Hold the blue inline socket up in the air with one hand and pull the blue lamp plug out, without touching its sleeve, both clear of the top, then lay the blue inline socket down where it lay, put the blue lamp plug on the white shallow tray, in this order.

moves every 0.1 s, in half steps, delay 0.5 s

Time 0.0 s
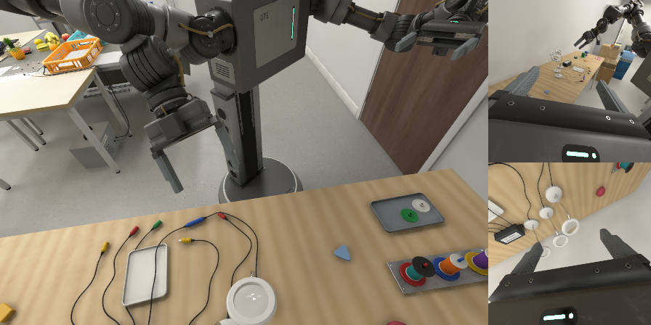C547 R476579315535573442593467515110e396507374 L600562386419507441442511581110e643587481

hold
R500502500 L500502500
R500510500e500510500 L500510500e500510500
R500522500e500522500 L500522500e500522500
R500532500e500534502 L500534500e500534500
R500540500e500540500 L500540500e500540500
R500548500e500546496 L500548500e498546502
R500552502e500548494 L500550500e498546502
R500546502e500546496 L500548500e500544502
R500540500e500542500 L500542500e500540500
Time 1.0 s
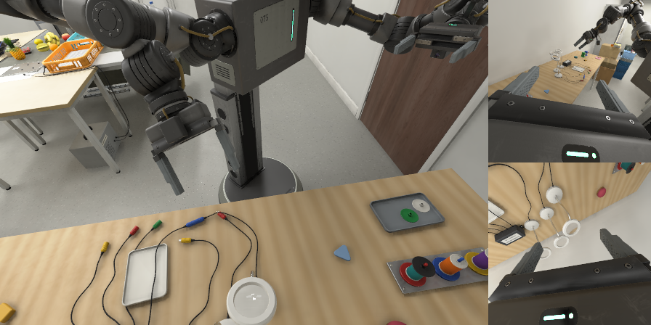C547 R476583315535573442593467515110e396511374 L599565386419507441442511581110e643592481

R500540500e500540500 L500540502e500540500
R500538500e500538500 L500538502e500540500
R500536500e500538502 L500536500e500538500
R500540500e500540500 L500538500e500540500
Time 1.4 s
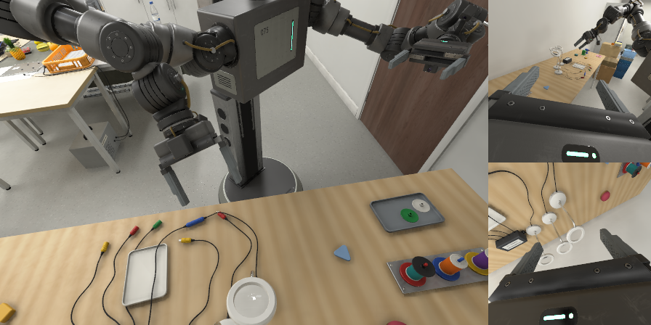C547 R476593315535573442593467515110e396521373 L599576386419507441442511581110e643601481

R500540500e500540500 L500538500e500540500
R500540500e500540500 L500540500e500540500
R500538500e500538502 L500540500e500540500
R500538502e500540500 L500540500e500540500
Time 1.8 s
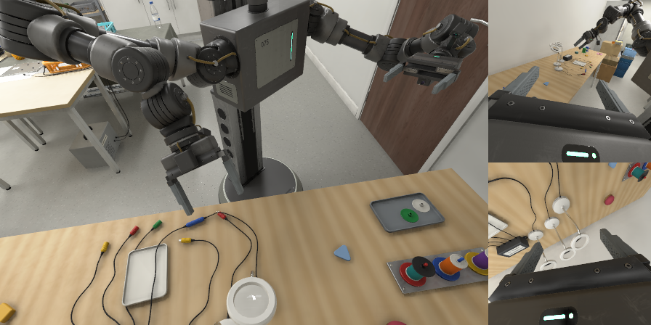C547 R476602315535573442593467515110e396530373 L600584386419507441442511581110e643610481

R500538502e500538502 L500538500e500538500
R500540500e500540500 L500540500e500540500
R500540500e500540500 L500540502e500540500
R500540500e500540500 L500540502e500540500
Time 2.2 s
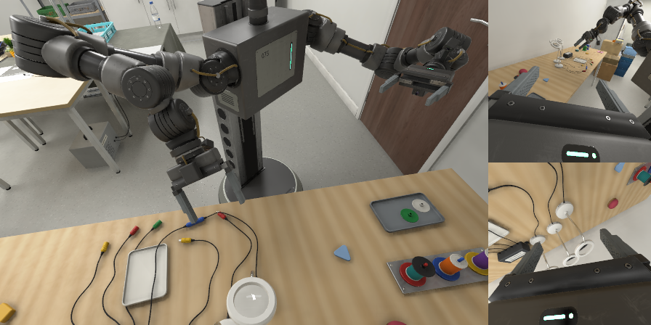C547 R476610315535573442593467515110e396538373 L599593386419507441442511581110e643619481

R500538500e500538500 L500538500e500538500
R500536500e500538500 L500536500e500538498
R500536500e500538502 L500536500e500538498
R500532500e500536504 L500532500e502536498
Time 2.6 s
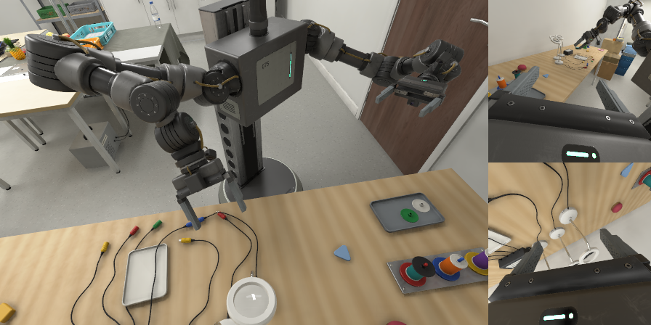C547 R476619315535573442593467515110e396547373 L599602386419507441442511581110e643627481

R500524500e502528508 L500524500e502530498
R500512500e502516506 L500512500e502516498
hold
hold
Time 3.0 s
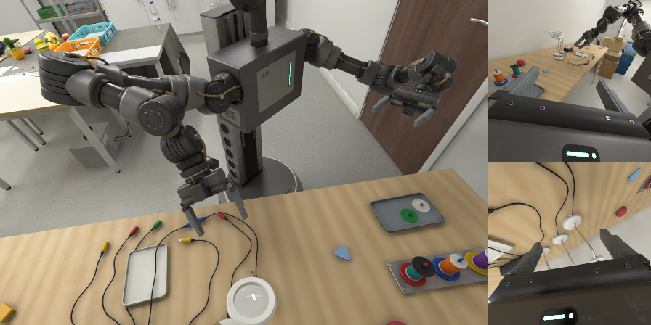C547 R476627315535573442593467515110e396555373 L599610386419507441442511581110e643636481

hold
hold
hold
R498502504500496502500 L494502498
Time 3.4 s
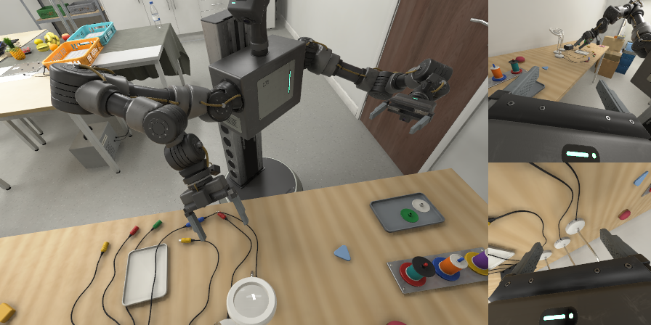C547 R476631315535573442593467515110e396559374 L600614386419507441442511581110e643640480

R496504506502490506495 L488504497498500498497
R494506506503486510500 L482504493
R492506506503482512490 L480504491498500496493
R491506510503478516500 L471506487496498496500
R487508515505472518496 L461508484494498494495
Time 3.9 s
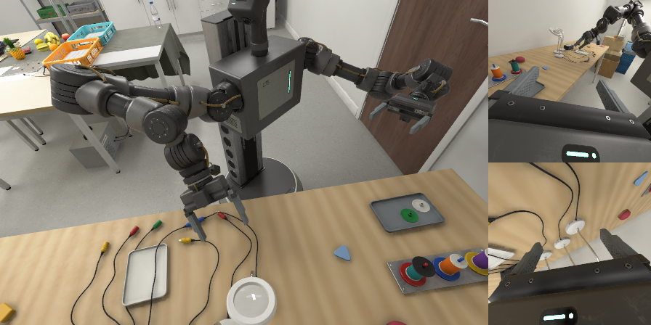C547 R476632315535573442593467515110e396560374 L599614386419507441442511581110e643640480

R485510515505470520500 L453510480492500494500
R485510513505470520495 L447510479492500492494
R487508513505470520500 L443512477492498492500
R487508513505470520495 L443512477492498492495
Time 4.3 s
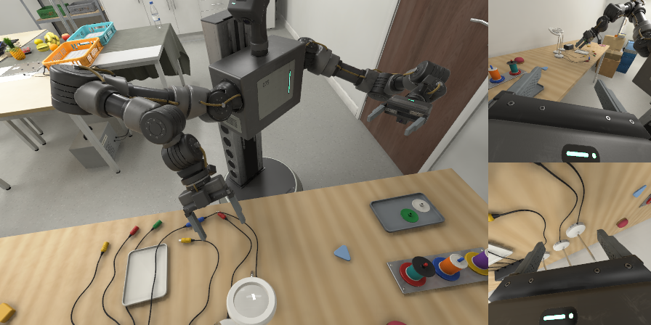C547 R474633316536577447593474526100e394560375 L595615384420508441442514581103e641642479

R485508515505470522500 L441510475492498492500
R485510515505470522495 L443512475492498492495
R485510513505470520500 L443512475492498492500
R485508513505470520495 L443512477494498492494e470518465
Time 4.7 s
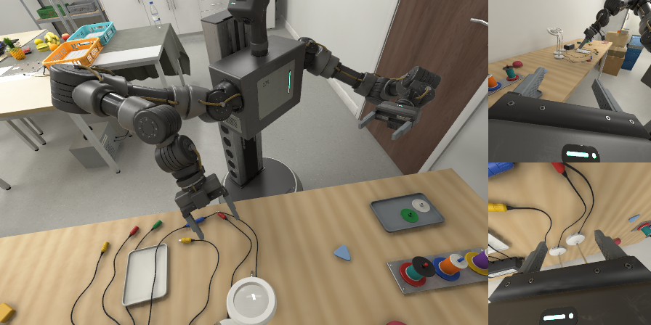C547 R471635320535584458588486545091e394560377 L585617379420508440443521579092e638645474

R485508513505470520500 L443512477492498492500e468516466
R483508515507470520495 L441512475492498492495
R483508513505470520500 L443510475492498492500
R485508513505470522495 L441512477492498492495
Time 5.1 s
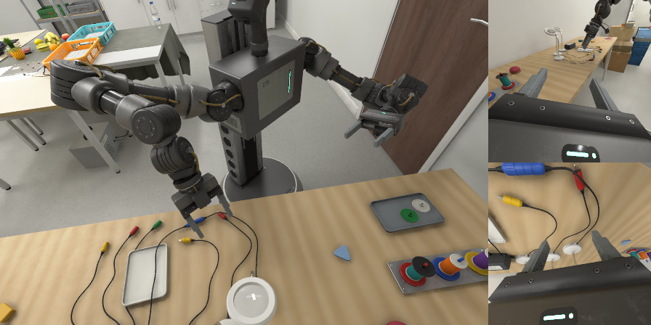C547 R468637323530590468577497564081e396557376 L572620374422509438443530577082e633648467

R485508513505470522500 L443512477492498492500
R485508513505470520495 L445512475492498492494
R483506513505470520500 L443512475492498492500
R481506513505470520495 L441512477492498492495
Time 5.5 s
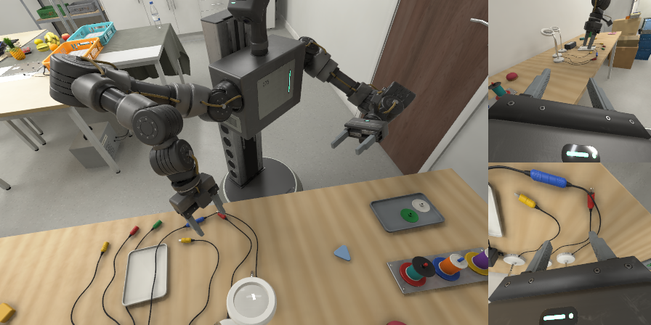C547 R464638325522595478560504580071e400553374 L559622369423510437444537574071e627651460

R483508513505470520500 L443510477492498492500
R483508511505470520495e536476492 L443510475494498492494
R483506511505470520500 L443510475492498492500
R483506511505470520495 L443512477492498490495
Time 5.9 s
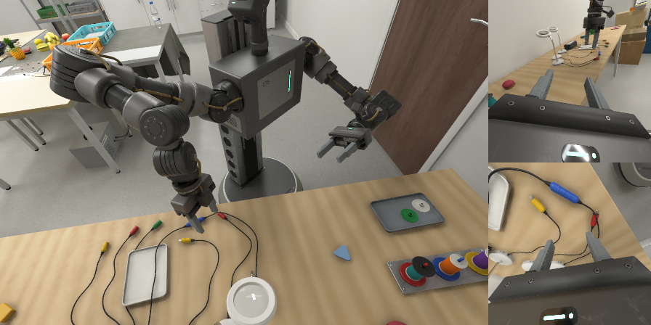C547 R461640328511598485540509591061e406549372 L547625363424510435446545571060e620653453

R483506511505470522500e525494483 L443512477492498490500
R483506511505470522496e517504477 L443510475492498492495
R483506511505472520500e519500481 L445512475492498494500
R483506511505470520495 L445510479492500492496
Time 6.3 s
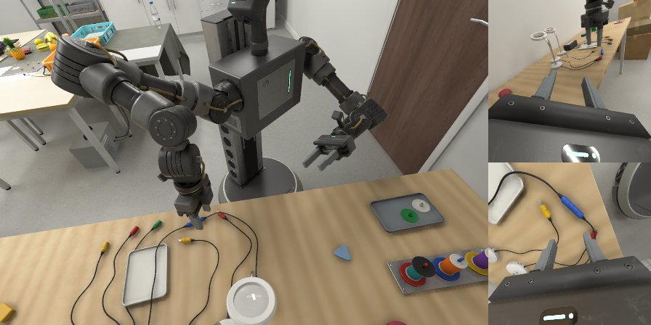C547 R457642330499599490516510598051e413544370 L534627358426511434448552567049e612655446

R483504511505470520500 L449510481494500492500
R484504509505472520497 L457508482494498494500e483486481
R484504507505476518500 L469506488496498496500e495482486
R488504507503480514500 L480504491498498496497e497486490
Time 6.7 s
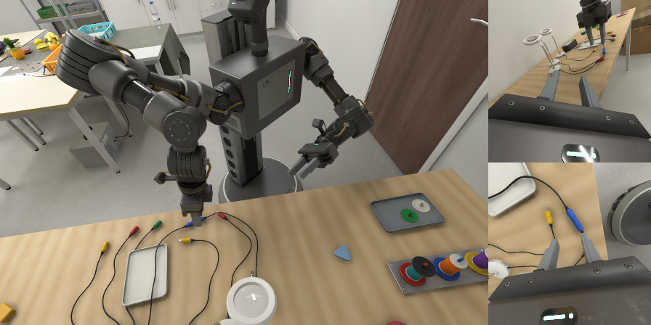C547 R453643333486599492492507599042e418543366 L522630352427511432450559563039e603656440

R492502506503484510500 L482504493498500498500e497488490
R494500504502488508500 L484502495498500498500e500488492
R496500502 Le500492496
R498500500500498502497
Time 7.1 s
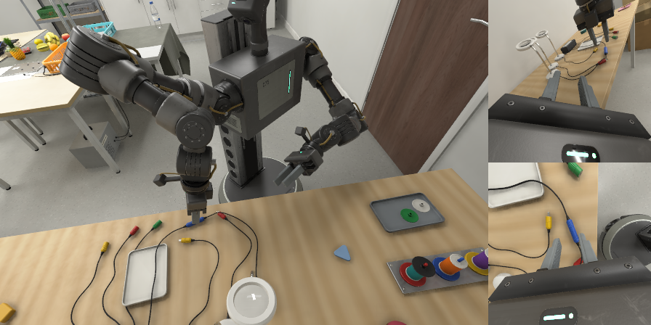C547 R450644335473596491471501596034e425541364 L512632348428511431453565560035e598654436

R500500500500500500497
hold
R500500502 L500500500
hold
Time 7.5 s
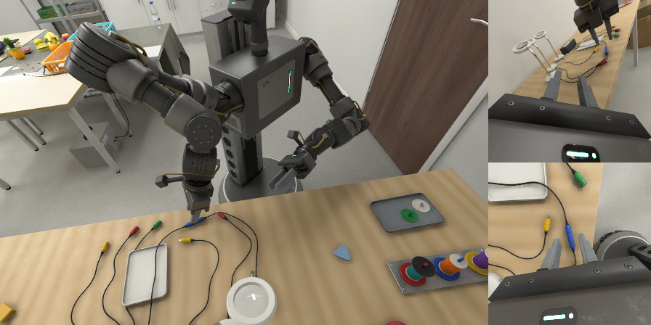C547 R448645336467594490461496592034e427540363 L508632346428512431454567559032e598651434

hold
hold
R498510498500500500497
R494522496
R488538495
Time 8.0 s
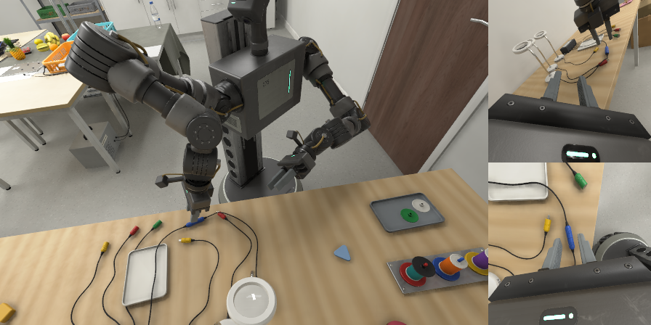C547 R448645336467594490460496592031e427540363 L508633346429512431454567559032e598651435

R484546493498502500497
R486540495
R490528497500500500500
hold
hold
